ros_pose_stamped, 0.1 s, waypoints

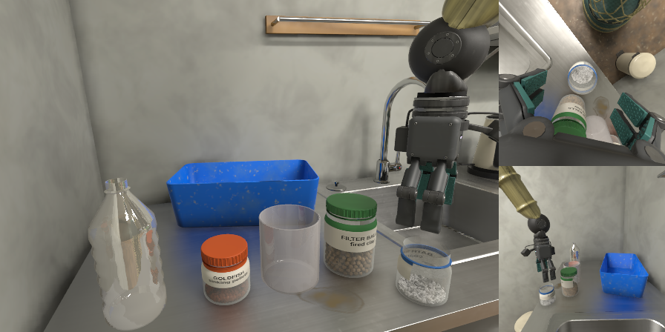R 600 -237 1048, 0 0 -100, 20 98 0, 112. Camera 632 229 1230, 50 -83 -24, -86 -50 -4
pose: {position: {x: 0.6002, y: -0.2366, z: 1.0480}, orientation: {x: 0.100, y: 0.995, z: 0.002, w: 0.001}}
gripper: {position: 0.1119}

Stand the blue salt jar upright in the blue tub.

pose: {position: {x: 0.5974, y: -0.2369, z: 1.0302}, orientation: {x: 0.107, y: 0.994, z: 0.002, w: 0.001}}
